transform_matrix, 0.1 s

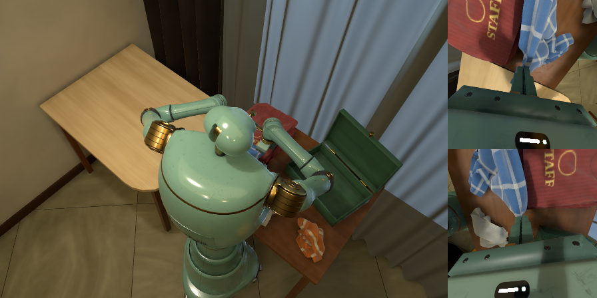R 380 -28 211, 7 15 -99, 100 -1 7, 2. L 378 177 207, 6 -15 -99, -100 -1 -6, 2. Base. Camera -495 -286 1615, 48 25 -84, 49 -87 2
right matrix: 0.001 0.998 0.066 0.380 0.989 -0.010 0.146 -0.028 0.147 0.066 -0.987 0.211; gripper: 0.002
left matrix: -0.001 -0.998 0.061 0.378 -0.989 -0.008 -0.146 0.177 0.146 -0.060 -0.987 0.207; gripper: 0.002
base: 0.000 0.000 0.000

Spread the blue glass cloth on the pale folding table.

right matrix: -0.001 0.998 0.067 0.381 0.989 -0.009 0.146 -0.028 0.146 0.066 -0.987 0.230; gripper: 0.000
left matrix: -0.002 -0.998 0.060 0.378 -0.989 -0.007 -0.145 0.178 0.146 -0.060 -0.988 0.226; gripper: 0.001
